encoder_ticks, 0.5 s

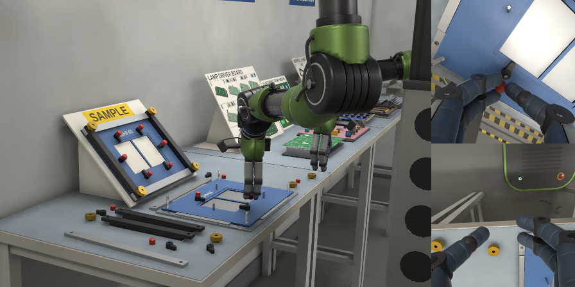R joints -21 -41 118 -37 -92 -67, 184 -252 82, 0 0 -100, -4 100 0, 32, tips 0 -25 145, 12 24 146, -12 24 146. L joints -44 -21 103 14 -44 158, 285 -7 52, 0 0 -100, 50 -86 0, 3, tips 0 11 145, 12 -9 146, -12 -9 147. Torso joints 788. Base. Camera -227 1228 468, 43 -88 -22, -89 -45 3
1803,1580,3396,1623,1001,1285,32,0,-25,145,12,24,146,-12,24,146,1543,1814,3215,2211,1548,3842,3,0,11,145,12,-9,146,-12,-9,147,788,0,0,2048

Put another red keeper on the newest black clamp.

1804,1580,3396,1623,1002,1285,32,0,-25,146,12,24,147,-12,24,146,1556,1825,3203,2229,1543,3816,0,0,8,144,12,-7,145,-12,-6,146,788,0,0,2048
